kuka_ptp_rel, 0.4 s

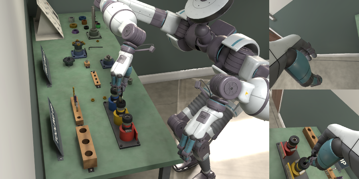R joints 149 32 -97 117 -106 67 -114, 688 70 1019, 6 2 -100, 90 43 6, 3, tips 22 40 153, 24 71 155, 9 56 78. L joints 142 86 -84 114 73 -83 44, 661 530 1035, 0 1 -100, -95 -31 0, 62, tips 21 -17 154, 34 -99 155, 9 -99 155. Torso joints 278. Camera 1293 1104 1851, -45 -69 -57, -85 53 4

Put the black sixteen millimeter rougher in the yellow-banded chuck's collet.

R: PTP_REL {A1 -0.65, A2 0.02, A3 -0.32, A4 0.47, A5 -1.05, A6 -0.18, A7 0.65}
R: GRIP(0.0)
L: GRIP(62.3)
